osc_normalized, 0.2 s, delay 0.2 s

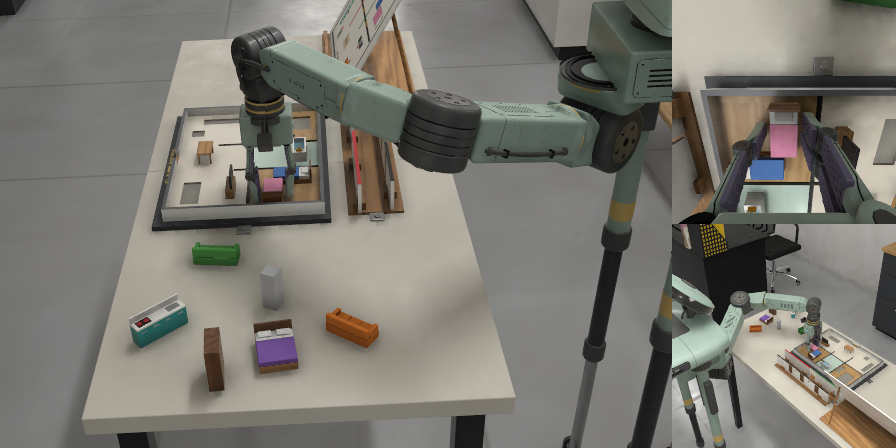R 745 -70 38, -1 0 -100, 100 -1 -1, 44. Camera 661 1231 838, -1 -83 -56, -100 4 -3

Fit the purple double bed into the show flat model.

[0.000, 0.000, 0.066, 0.000, 0.000, 0.000, 0.26]
